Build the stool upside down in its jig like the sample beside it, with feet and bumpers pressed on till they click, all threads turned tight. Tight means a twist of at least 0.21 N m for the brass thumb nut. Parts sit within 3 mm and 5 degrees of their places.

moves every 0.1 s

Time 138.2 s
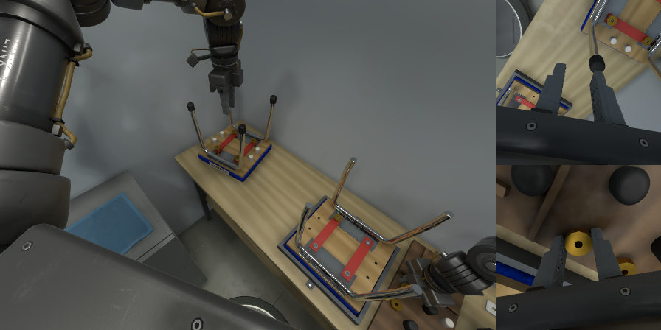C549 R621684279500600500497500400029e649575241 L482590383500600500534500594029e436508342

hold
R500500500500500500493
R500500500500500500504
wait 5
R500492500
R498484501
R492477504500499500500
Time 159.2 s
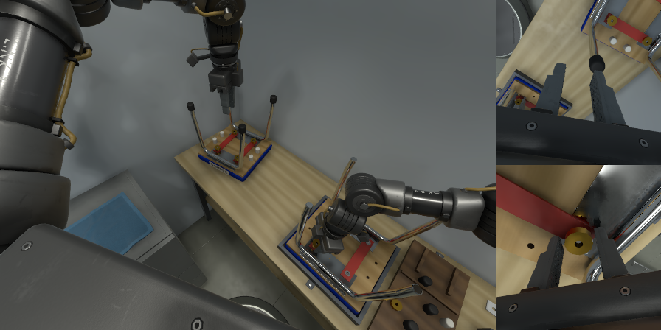C549 R554673309491600501509502400036e613580290 L482590383500600500534500594029e436508341

R500500499506438499500e498487506
R500500499505438499500
R500499500505438499500
R500499500505437500500
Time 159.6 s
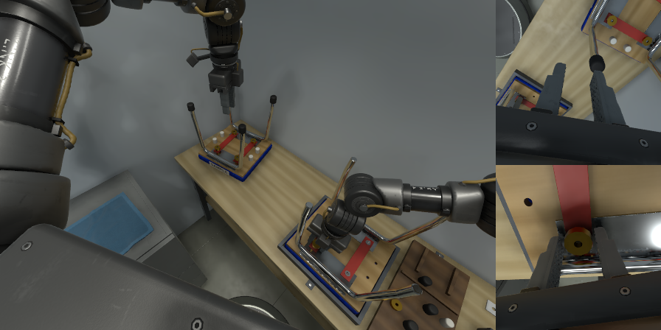C549 R554673309491600501583508445036e612575293 L482590383500600500534500594029e436508341

R500500500506438500500e497488505
R500500500506438499500
R500500500506438499500
R500499500505439499500
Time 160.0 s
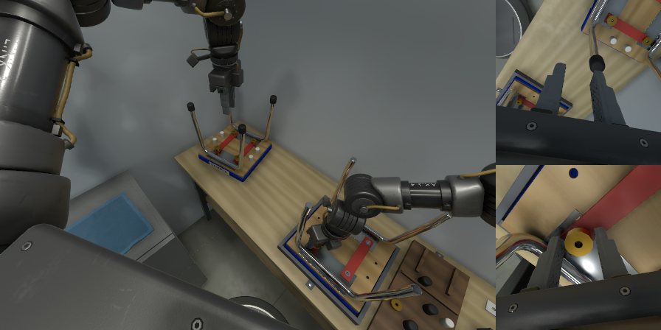C549 R554673309491600501598508520036e610571295 L482590383500600500534500594029e436508342

R500500500505438499500e494486507
R500500500505442500487
R500500499503463500500
R501499499501485500500
